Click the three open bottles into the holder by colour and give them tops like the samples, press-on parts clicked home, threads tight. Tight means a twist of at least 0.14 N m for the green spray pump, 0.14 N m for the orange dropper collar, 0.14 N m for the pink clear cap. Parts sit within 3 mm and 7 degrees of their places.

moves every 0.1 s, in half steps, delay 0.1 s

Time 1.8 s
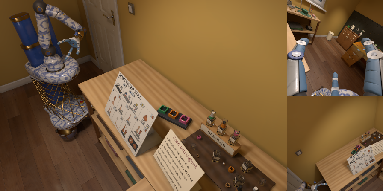C542 R352681574475517405403499526142t500418647i571541647m429541647e310615618

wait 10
R500502500t500506500i495497500m505497500
R500504500t500512500i490494500m510494500
Rt500511500i490494500m510494500
Rt500509499i491495499m509495499
Rt500506500i491495500m509495500
Rt500505500i490495500m510495500
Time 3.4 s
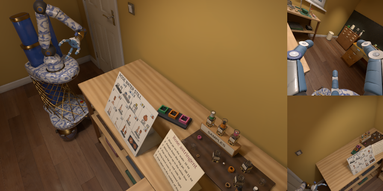C542 R352681574475517405403499526119t500432647i558533647m442533647e311615618

Rt500506500i490494500m510494500
Rt500507500i490494500m510494500
Rt500508500i490494500m510494500
R500498500t500508500i490494500m510494500
R500492500t500508500i490494500m510494500e500492500
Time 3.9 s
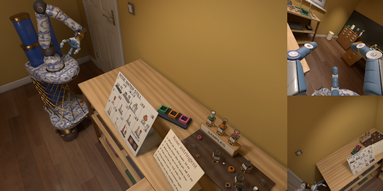C542 R352681574475517405403499526090t500442647i544525647m456525647e311615618

R500482500t500508500i490494500m510494500e500482500
R500470500t500509500i489494500m511494500e500468500
R500458500t500510500i489494500m511494500e498460499
R500448500t500512500i495497500m505497500e494454498
R500446500t500512500i496497500m504497500e491454498
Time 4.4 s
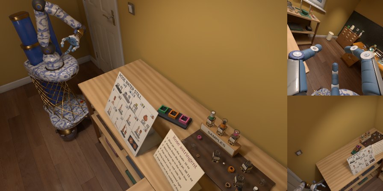C542 R352674574475517405403499526057t500456647i528517647m471517647e310607618

R500450500t500512500i498499500m502499500e496456499
R500456500t500507498i489493496m511493496e500456500
R500458500t500515494i478487489m522487489e502456501
R500456500t500502500i501501500m499501500e500456500
R500458500e502458501
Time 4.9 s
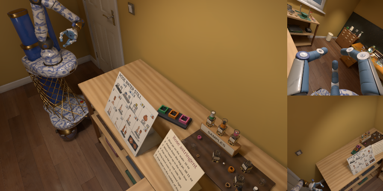C542 R352661574475517405403499526022t500474643i514507641m486507641e309595618

R498458499e502458501
R500458500e502458501
R500458500e501458498
R500460500e503458500
R500456500e500456500
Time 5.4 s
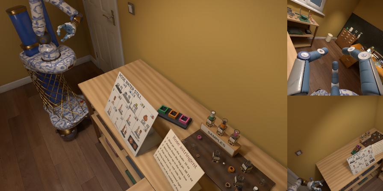C542 R352650574475517405403499526043t500470646i525515646m475515646e309584618

R500456500e500456500
R498456499e500456500
R500462497e504456501
R500470500e510458503
R500482500e509474502
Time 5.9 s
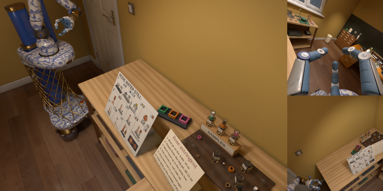C542 R352639574475517405403499526043t500470646i525515646m475515646e310573618

hold
hold
hold
hold
hold
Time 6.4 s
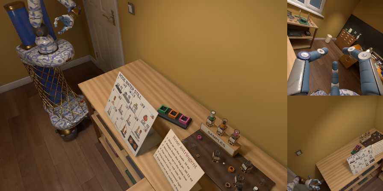C542 R352638574475517405403499526043t500470646i525515646m475515646e311571618

B501497502
B503490507
B507480513
B510471518
B513463523
B515456529
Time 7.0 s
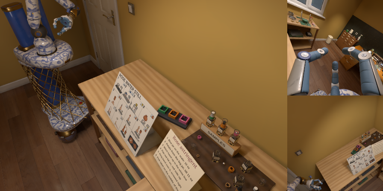C542 R352638568478517404402499522043t500470646i525515646m475515646e308571608

B518449534
B520443537
B522438540
B523435542
B525433543
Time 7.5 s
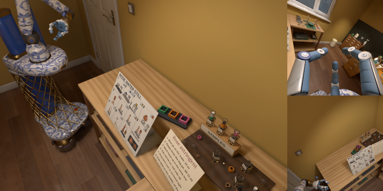C542 R353638547491517402400499509043t500470646i525515646m475515646e304571580

B525432544
B525432544
B524434544
B523436542
B522440539
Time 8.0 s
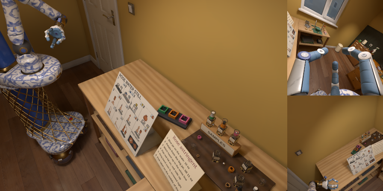C542 R357638522507517402400499493043t500470646i525515646m475515646e304571547

B520444536
B518450532
B515457528
B512465523
B509473518
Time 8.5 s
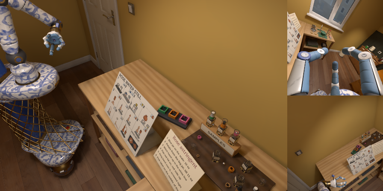C542 R364638504518517403402499481043t500470646i525515646m475515646e307571524

B506482512
B503491506
B502496502
B504495502
B508489504
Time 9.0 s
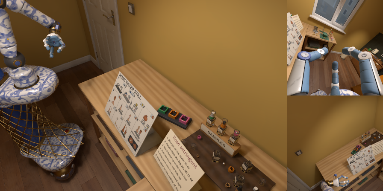C542 R365638500522517404402499478043t500470646i525515646m475515646e309571519

B512482507
B516476509
B519471511
B523466513
B527462515
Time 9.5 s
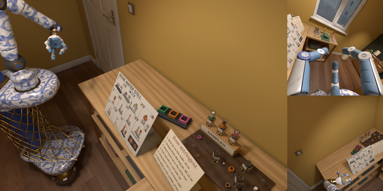C542 R373638491524517405403499475043t500470646i525515646m475515646e316571506

B530457517
B533453518
B535449520
B538446521
B540444522
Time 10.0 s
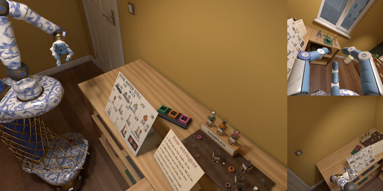C542 R389638471531517406405499469043t500470646i525515646m475515646e332571483

B541442523
B542440524
B543438524
B544438524
B544438525
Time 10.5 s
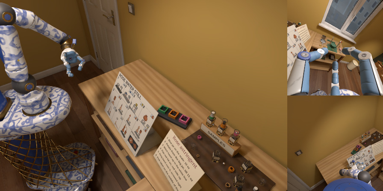C542 R412638448538517409408499461043t500470646i525515646m475515646e354571454

B544439525
B543439524
B542441523
B540443522
B538446521
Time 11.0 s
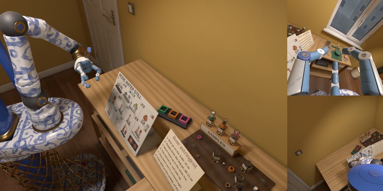C542 R437638427546517413412499453043t500470646i525515646m475515646e379571428

B536448520
B533452519
B531456518
B528460516
B524465514
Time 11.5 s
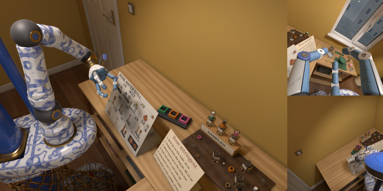C542 R459638411552517416415499447043t500470646i525515646m475515646e400571409

B521470512
B517475509
B513480507
B509486505
B506492503
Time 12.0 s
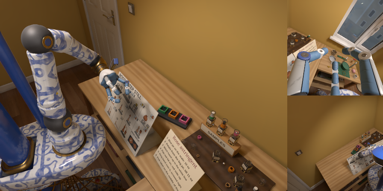C542 R471638403555517418417499444043t500470646i525515646m475515646e411571400

hold
hold
hold
hold
hold
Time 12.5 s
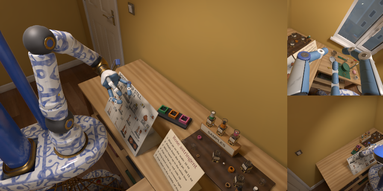C542 R472638403555517419417499444043t500470646i525515646m475515646e411571400

hold
hold
hold
B503501500
B511504500
B522507500
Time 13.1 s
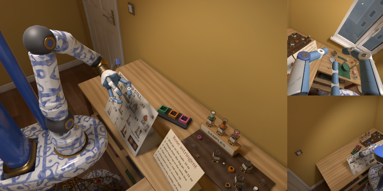C542 R473638404555517419417499444043t500470646i525515646m475515646e413571401

B527508500
B524507500
B514504500
hold
hold
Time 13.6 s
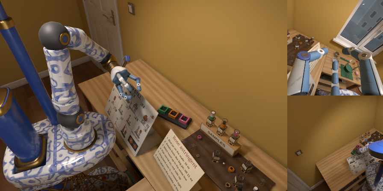C542 R482638410555517419417499444043t500470646i525515646m475515646e421571406

hold
hold
hold
R500502502504502500500
R502514508514508502500
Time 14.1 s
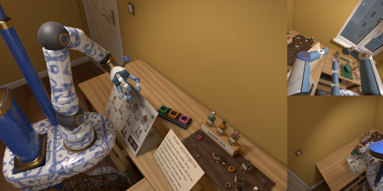C542 R481638409555518419417500444043t500470646i525515646m475515646e421571406

R506532522530518503500
R511550544550530505500
R517564570568540505500
R528568598584548503500
R542562629594554498500e546514525
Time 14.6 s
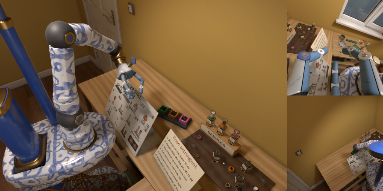C542 R484653424530558425405517475043t500470646i525515646m474515646e427573413

R563544655602558494500
R583520667604560492500
R597490664600558490500
R602466646590552488500
R600452618576544489500
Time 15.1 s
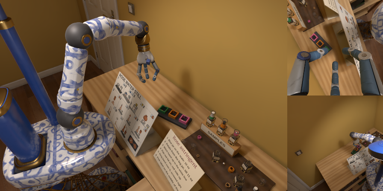C542 R504657466511598486411516542043t500470646i525515646m474515646e441579419

R581452583560534491500
R553464549538522493500
R524480522518510496500
hold
hold
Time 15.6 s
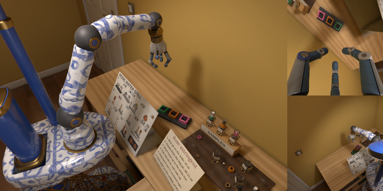C542 R517650479515598512421505561043t500470646i525515646m474515646e445580419

hold
hold
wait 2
R498526500
R498556500500500502500
R500586502498500504500
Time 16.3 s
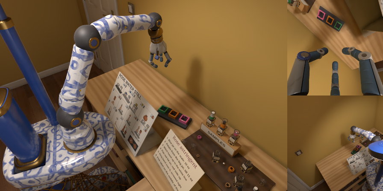C542 R516653479515598512421505560043t500470646i525515646m474515646e446581419

R500606502
R498620502498500502500
R496626502496500502500
R498626502496500502500
R498626502498500502500
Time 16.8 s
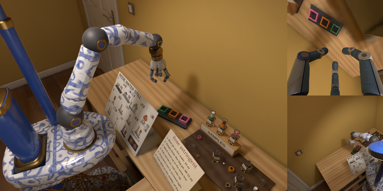C542 R516683480512599510420504560043t500470646i525515646m474515646e453587426

R498622502498500502500
R498618500498500502500
R498606500
R498592498
R498576498
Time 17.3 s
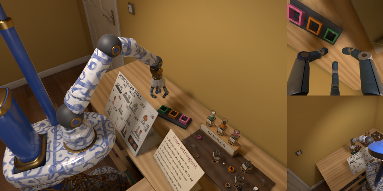C542 R515713480510599508420504560043t500470646i525515646m474515646e463599434

R500558500500498500500
R500532500
R500510500502500500500
hold
hold
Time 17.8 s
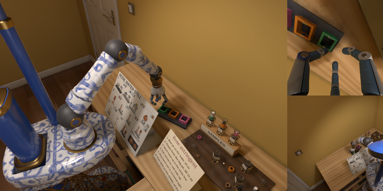C542 R515724480510599508420503560043t500470646i525515646m474515646e466603435

hold
hold
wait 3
R500522496498500500500
R498542492
R498546494
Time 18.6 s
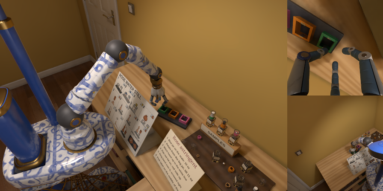C542 R515728479510599508420504560043t500470646i525515646m474515646e467605437

R498536496
R496526502
R492518508
R486508518
R478502526502502502500
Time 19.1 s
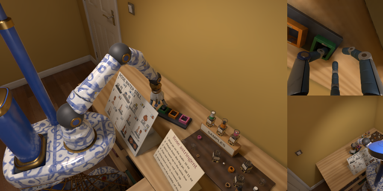C542 R513734480510599508420504560044t500469647i525515646m474515646e469609439

R471500539e480504526
R463500551500504504500t500507499
R455502561500504504500t500513497
R453502567502504504500t500524496
R449502573502502504500t500535495
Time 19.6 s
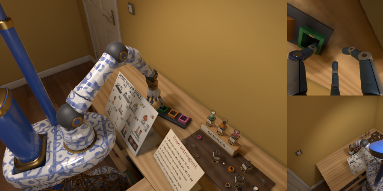C542 R508734488509599506424503565064t500439648i525515646m474515646e464611446

R444502579502500504500t500546493
R442502577502500504500t500551491
R443502571504500504500t500552487
R443502569504502506500t500552485
R441502571504502506500t500549484
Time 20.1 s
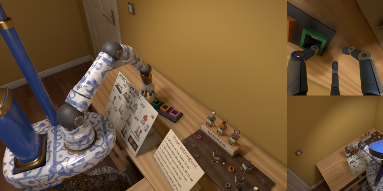C542 R498734503508600506426501567052t500457649i525515646m474515646e457614453

R441502569502502506500t500542484
R439500569504502506500
R437500569
R437500569504500504500
R441498565
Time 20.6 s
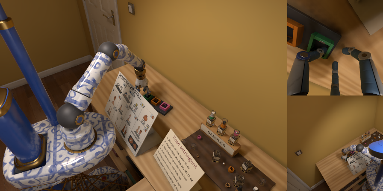C542 R487734516505600506428500569043t500470646i525515646m474515646e451618460

R441498563506500502500
R439498565
R439498563506498502500
R437496563
R435498563e464520523
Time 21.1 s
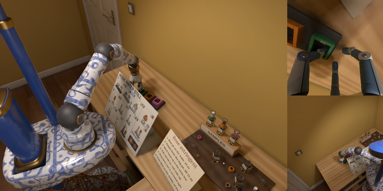C542 R476734528505600508428498569043t500471646i525515646m474515646e445622465

R435498563504498504500e462522523
R435496563506498504500t500528487e466522521
R437498561e472522516
R439498559506498502500t500527488e470524518
R441496555e472522516
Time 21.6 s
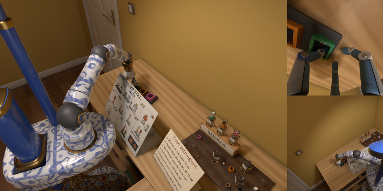C542 R465735540505599510428497569044t500469646i525515646m474515646e438628470

R441498553
R453500543
hold
hold
Rt500533486
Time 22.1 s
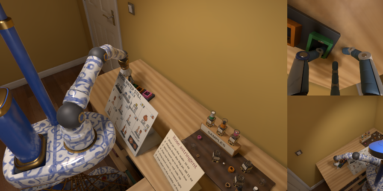C542 R460734545505599510428496569046t500467647i525515646m474515646e435631471

hold
hold
R480498514504500502500t500530486
R482498514
hold
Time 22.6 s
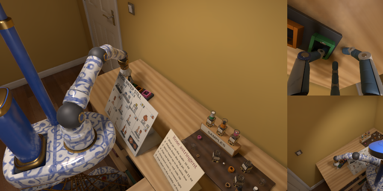C542 R459735545505599511428496569042t500472646i525515646m474515646e435631471

hold
Rt500525488
Rt500523489
hold
Rt500520490
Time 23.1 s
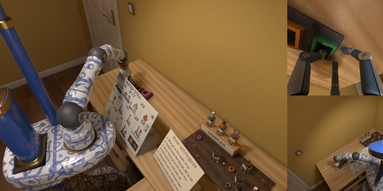C542 R459735546504599511428495569039t500477645i525515646m474515646e435631472

Rt500518491
R488494508t500516492
Rt500514493
Rt500512494
Rt500511495
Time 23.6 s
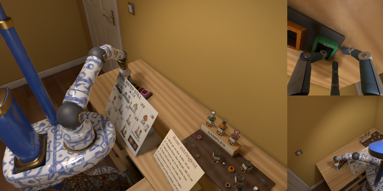C542 R458735546504599512428495569038t500479644i525515646m474515646e435631472

Rt500509495
Rt500508496
Rt500506497
Rt500504498
Rt500503499
Rt500501499
Rt500500501
R500496500t500494500i504502500m496502500
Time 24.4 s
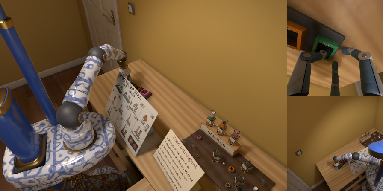C542 R457734547504599512428495569038t500478644i525515646m474515646e434631472

R504492496t500487501i509505500m491505500
R506484494t500479501i513507500m487507500
R504474494t500477501i515509500m485509500
R504462496502500500500t500478501i516509500m484509500
R510446492504504498500t500481501i513507500m487507500
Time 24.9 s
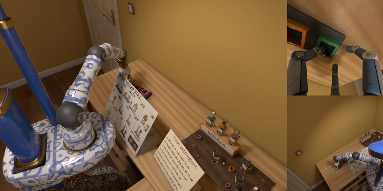C542 R458730546504599512427494569073t500457646i539523647m461523647e435626470

R530432482508508496500t500483500
R555426465514512494500t500495500i504502500
R577430449516514492500t500501500
R589438440514514492500
R593446436512514492500
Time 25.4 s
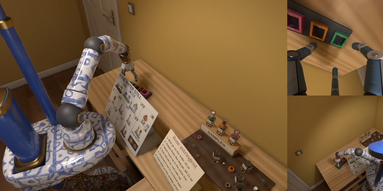C542 R471713538510597522434490574099t500441646i550528647m450528647e438607459

R595452434510514492500
R595454432508514494500
R595456430504512494500
R595458428502512494500
R593460424500512496500e523478460
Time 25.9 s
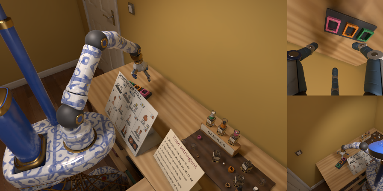C542 R496701521519594528442488581099t500442647i550528647m450528646e446596446

R591464422498514498500
R589466420498514498500
R587468417498512498500
R585468413498512498500
R583472411498512498500
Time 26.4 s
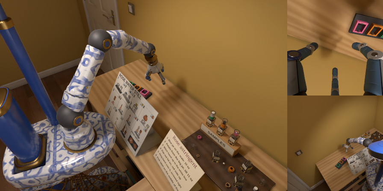C542 R519692500524594525451490587099t500442647i550528647m450528646e453592435

R580474409498514498500
R578476405496514498500
R576478403496512498500
R572482401498512498500
R568488397498514498500e521500470
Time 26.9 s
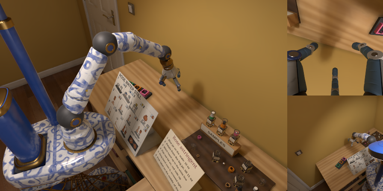C542 R540686475528594520461492592099t500442647i550528647m450528646e460591424

R566492395498514498500
R562496395498514498500
R560500393500514498500
R558506389500512498500
R556514389502512500500
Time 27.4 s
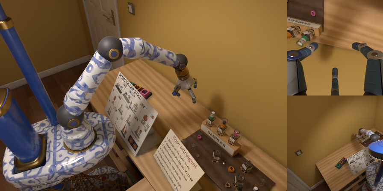C542 R557684448531594516473493596099t500442647i550528647m450528646e467592415

R552524389506512498500
R548538393510512498500
R542554397514512496500
R537574411514512496500
R527590432516510496500e543544443
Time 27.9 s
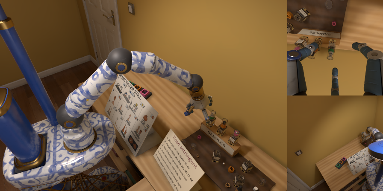C542 R570694420535592520483486598099t500442647i550528647m450528646e478599399

R517592456514508496500
R510580472510504496500
R504554486506502496500
R502526496
R500506500
